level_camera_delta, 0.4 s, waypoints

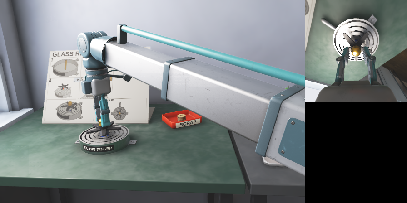R -170 282 764, 0 100 0, 50 0 -86, 39. Base. Camera 362, -2 29 96, 100 6 0

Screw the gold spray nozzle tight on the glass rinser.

R500499500500392500500
